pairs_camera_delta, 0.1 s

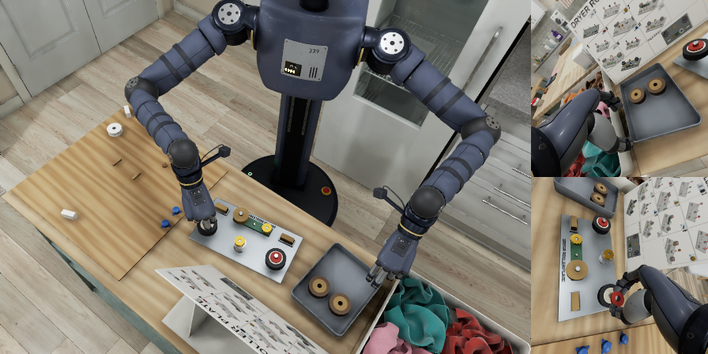R -168 102 1111, -14 38 91, 41 86 -30, 24, tips 15 28 124, 23 65 125, 6 68 125, -10 42 57, -22 42 52. L 290 233 1022, -5 57 82, 54 -67 50, 62, tips 15 -8 124, 24 -85 125, 6 -85 125, -10 -40 66, -21 -39 59. Base. Camera 1075, 5 -57 -82

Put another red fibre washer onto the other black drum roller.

R: position x=+4 y=+16 z=+7 rotation rx=+0.3 ry=+0.1 rz=+1.2 grip=-15 thumb thumb_x=+0 thumb_y=+8 thumb_z=-2 index index_x=+0 index_y=-1 index_z=+0 middle middle_x=+0 middle_y=-6 middle_z=-2 ring ring_x=+0 ring_y=+0 ring_z=+0 little little_x=+0 little_y=+0 little_z=-1 | L: position x=+0 y=-1 z=+0 grip=+1 thumb thumb_x=+0 thumb_y=+0 thumb_z=+0 middle middle_x=+0 middle_y=+0 middle_z=+0 ring ring_x=+0 ring_y=+0 ring_z=-1 little little_x=+0 little_y=+0 little_z=+0 | base forward=+0 left=+0 turn_left=+0.0
